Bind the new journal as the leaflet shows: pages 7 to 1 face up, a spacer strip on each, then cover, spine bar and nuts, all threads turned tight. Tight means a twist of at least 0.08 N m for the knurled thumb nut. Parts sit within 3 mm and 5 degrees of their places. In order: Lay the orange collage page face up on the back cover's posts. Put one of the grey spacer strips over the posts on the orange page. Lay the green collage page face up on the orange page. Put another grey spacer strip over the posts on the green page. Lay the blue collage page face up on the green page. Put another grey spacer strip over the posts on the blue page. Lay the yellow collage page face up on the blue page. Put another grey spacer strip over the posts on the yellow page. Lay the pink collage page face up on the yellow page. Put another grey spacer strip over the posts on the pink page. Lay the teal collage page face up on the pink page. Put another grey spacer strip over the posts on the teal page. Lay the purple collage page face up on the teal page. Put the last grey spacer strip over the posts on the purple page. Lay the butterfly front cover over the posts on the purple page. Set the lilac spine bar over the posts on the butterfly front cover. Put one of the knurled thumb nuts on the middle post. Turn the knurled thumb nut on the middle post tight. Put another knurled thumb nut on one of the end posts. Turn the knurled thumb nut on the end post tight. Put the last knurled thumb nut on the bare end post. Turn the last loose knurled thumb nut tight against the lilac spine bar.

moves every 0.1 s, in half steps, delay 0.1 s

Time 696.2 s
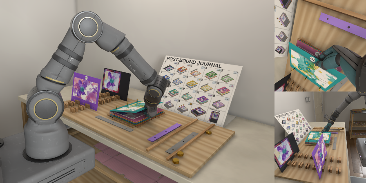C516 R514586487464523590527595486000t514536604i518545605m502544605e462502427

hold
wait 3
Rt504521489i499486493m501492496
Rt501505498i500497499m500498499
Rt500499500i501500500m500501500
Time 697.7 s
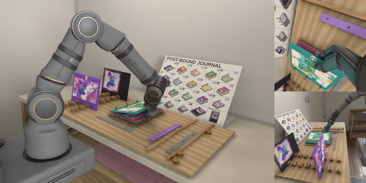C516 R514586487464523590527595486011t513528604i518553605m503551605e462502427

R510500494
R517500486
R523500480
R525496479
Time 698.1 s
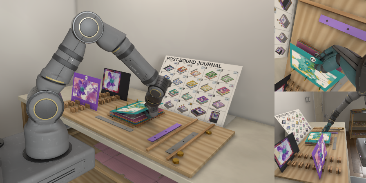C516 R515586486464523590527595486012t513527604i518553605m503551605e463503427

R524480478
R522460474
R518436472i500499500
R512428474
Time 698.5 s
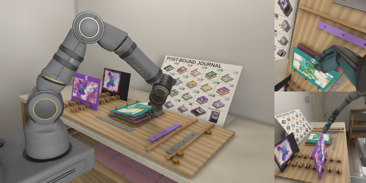C516 R519582482464523590527595486012t513527604i518553605m503552605e464503427

R507444481
hold
hold
hold
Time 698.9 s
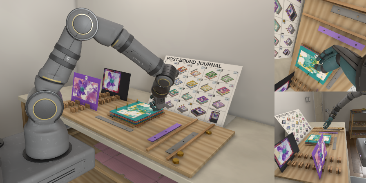C516 R520574479464523590527595486012t513527604i518552605m503551605e460501425

hold
R493500504500482486500t500498500i500501500m501502500
R487502506501466471500t500492500i500507500m501507500
R479504509502452458500t500490500i500510500m500510500
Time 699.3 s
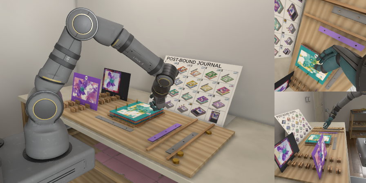C516 R519574480461525589531594488013t512526604i518553605m503553605e460501424

R478504510501446454500
R475502509501444454500t500495500
R475502509500444452500
R475502509501444454500
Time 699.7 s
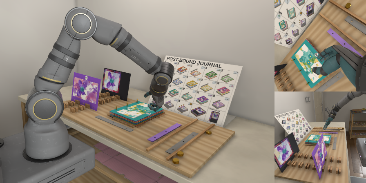C516 R515575480445536575555583501032t512517604i518562605m503561605e459500424

R475502509500444452500
R473502510501444454500
R473502510501444454500
R472502511501444454500
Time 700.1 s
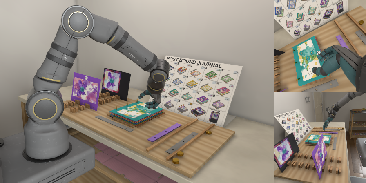C516 R511576481435552556572566522033t512517604i518562605m503562605e456499424

R473502510500444452500
R472502511501444454500
R470502509501444454500
R470502509502444456500
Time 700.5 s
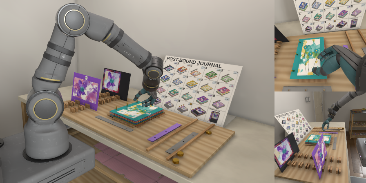C516 R507577482436566539576549542033t512517604i518562605m503562605e453498424

R470502509502442456500
R469504508504442457500
R468504509505440459500
R468504509507440460500
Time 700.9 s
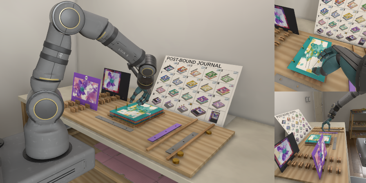C516 R501578483447582519567528569033t512517604i518562605m503562605e449497423

R468504509507438462500
R468504509508438464500
R468504509509436466500
R467506507508434469500
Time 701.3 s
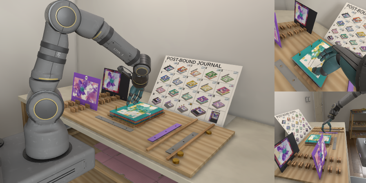C516 R496579484461592506544512589033t512517604i518562605m503562605e447496422

R467506507509434470500
R468506506509434473500
R468504506510432475500
R468506506509432477500
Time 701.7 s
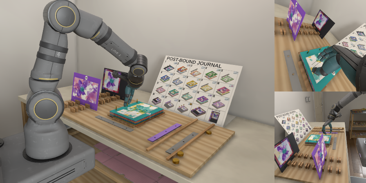C516 R491580485476597499510503599033t512517604i518562605m503562605e446496422

R468506506509432477500
R468506506509430480500
R468506506508430483500
R470506505507428486500
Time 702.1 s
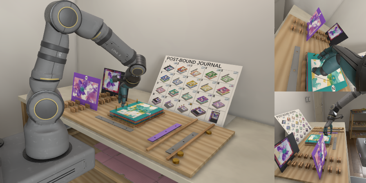C516 R487581486489599498472499596033t512517604i518562605m503562605e447496423

R470506505507428488500
R470506505505428490500
R470506505505428492500
R470506505504428495500
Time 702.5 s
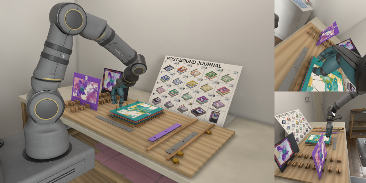C516 R482582487497600499436499577033t512517604i518562605m503562605e450497425

R472506504504428495500
R472506504503428498500
R472506504502428499500
R473506506500428500500
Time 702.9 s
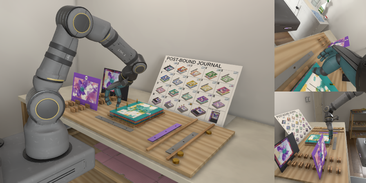C516 R477583488500600500411500546033t512517604i518562605m503562605e453499429

R473506506500428500500
R473506506500428500500
R472506504500428500500
R472506504500426500500
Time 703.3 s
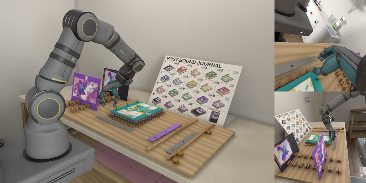C516 R472584488500600501400500507033t512517604i518562605m503562605e457501433

R472506504500426500500
R473506506498428501500
R473506506499428498500
R473506506499428498500
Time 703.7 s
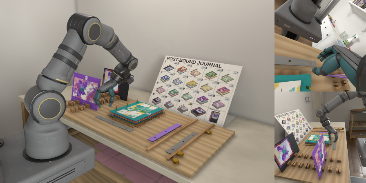C516 R468585489500600500406500467033t512517604i518562605m503562605e459504438

R473508506500428500500
R473526506500430500500
R476542503500438500500
R482540502500456500500
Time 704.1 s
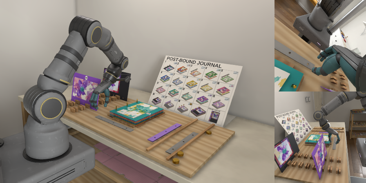C516 R463588490500600500426500433033t512517604i518562605m503562605e459506443

hold
R497510499500490500500
hold
hold
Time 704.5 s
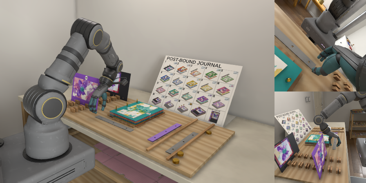C516 R462592490500600500437500423033t512517604i518562605m503562605e459508446

hold
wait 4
R500516500
R502532499
R503538501
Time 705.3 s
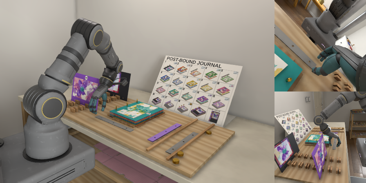C516 R462593490500600500437500423033t512517604i518562605m503562605e459508446

R503532501
R500520500
hold
hold
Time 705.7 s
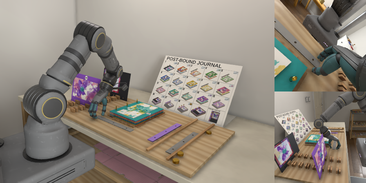C516 R462598490500600500437500423033t512516604i518562605m503562605e461510448

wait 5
Rt500505500i500497500m500497500
Ri500496500m500496500
Rt500506500m500496500
Rt500506500i500495500m500496500
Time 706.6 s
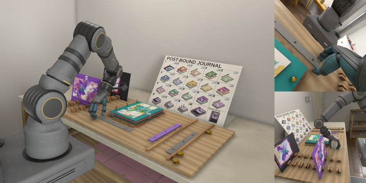C516 R462598490500600500437500423031t512517605i518561605m503559605e461510448

Rt500506500i500495500m500496500
Rt500507499i500495500m500496500
Rt500507499i500495500m500496500
Rt500508499i500495500m500496500
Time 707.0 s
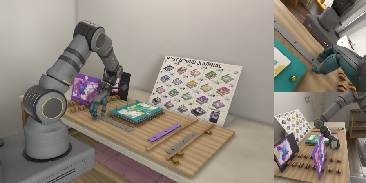C516 R462598491500600501437501423024t512519605i518556605m503555605e461510448

Ri500495500m500496500
Rt500499500i500494500m500501500
Ri500493500m500501500
Rt500501500i500495499m500499500
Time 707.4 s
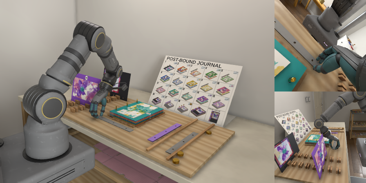C516 R461598490500600500437500423016t512523605i518553606m503552605e461510448

Rt501506499i500495498m500498500
Rt501509498i499494497m500497499
R504504502500500500500
Ri500495498m500497499
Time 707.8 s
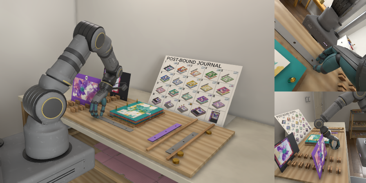C516 R461598490500600500437500423013t513525604i518550606m503551605e461510448

Ri500496499
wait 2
R494502494
R485502488
R476502482
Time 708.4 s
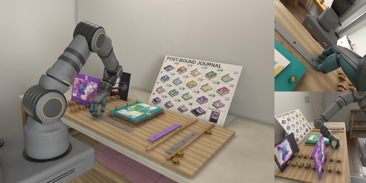C516 R461598490500600500437500423011t513526604i518548605m503551605e461510448

R472500478
R478500484
hold
hold
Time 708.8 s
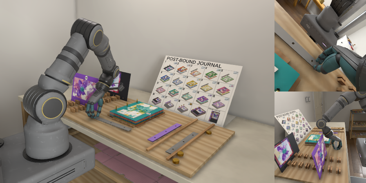C516 R458598487500600500437500423011t512525604i518547605m503550605e459508446

hold
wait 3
Rt501503499i500502500m500502500
Rt500497500i500509501m500508501
Rt500492501i500514501m500511501
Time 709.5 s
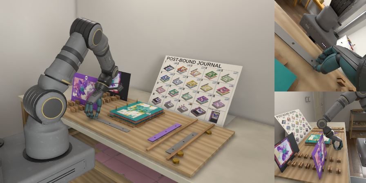C516 R457598487500600500437500423011t512525604i518548605m503551605e458508446

Rt500491501i500514501m500510501
Rt500490501i500508500m500506500
Rt500492500i500503500
R502500499t500497500
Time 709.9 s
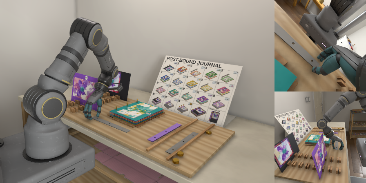C516 R457598487500600500437500423033t512516605i518562605m503562605e458508446

Rt500501500
hold
R502494499
R502472499
R502450499
R500452500
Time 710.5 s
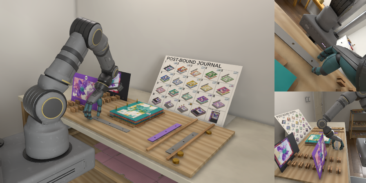C516 R457597487500600500437500423033t513516605i518562606m503562605e458507445

R500470500
hold
hold
hold
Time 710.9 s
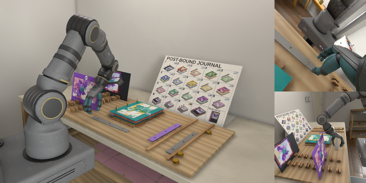C516 R457591487500600500437500423033t513516605i518562606m503562605e456505443

hold
Rt500499500i500501500m500499500
Rt500494501i499508501m501492495
Rt500484501i497517501m501481483
Rt500478499i496520499m501477467
Rt500480497i496518497m501484464
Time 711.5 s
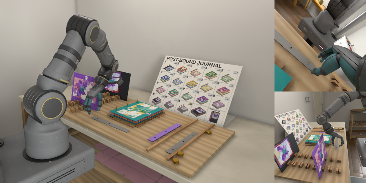C516 R457591487500600500437500423039t512510606i516571607m504553599e456505443

Rm501494477
hold
Rm500500497
hold
